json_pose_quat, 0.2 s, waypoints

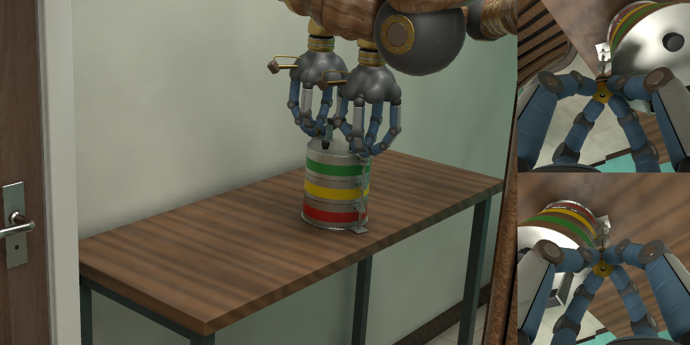R 584 -240 191, 0 0 -100, 19 -98 0, 17, tips 0 -19 177, 17 -5 176, 5 17 176, -18 5 177. L 417 -188 192, 0 0 -100, 98 20 0, 17, tips 0 19 176, 19 -5 176, -5 -18 176, -16 4 175. Camera -506 1327 711, 59 -74 -32, -77 -63 4
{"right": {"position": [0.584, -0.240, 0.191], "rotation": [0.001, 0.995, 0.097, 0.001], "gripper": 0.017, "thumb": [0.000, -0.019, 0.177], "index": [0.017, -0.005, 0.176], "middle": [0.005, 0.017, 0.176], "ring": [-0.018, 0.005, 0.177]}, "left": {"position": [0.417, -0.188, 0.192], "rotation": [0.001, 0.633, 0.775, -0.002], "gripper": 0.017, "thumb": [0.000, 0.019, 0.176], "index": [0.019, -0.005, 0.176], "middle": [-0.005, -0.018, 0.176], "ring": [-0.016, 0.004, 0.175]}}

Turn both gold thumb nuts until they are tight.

{"right": {"position": [0.584, -0.240, 0.194], "rotation": [0.000, 0.991, 0.136, 0.000], "gripper": 0.003, "thumb": [0.000, -0.013, 0.174], "index": [0.010, -0.001, 0.172], "middle": [0.001, 0.009, 0.172], "ring": [-0.009, 0.001, 0.172]}, "left": {"position": [0.418, -0.187, 0.194], "rotation": [0.000, 0.602, 0.799, -0.002], "gripper": 0.003, "thumb": [0.000, 0.013, 0.173], "index": [0.010, -0.001, 0.172], "middle": [-0.001, -0.010, 0.172], "ring": [-0.009, 0.000, 0.172]}}
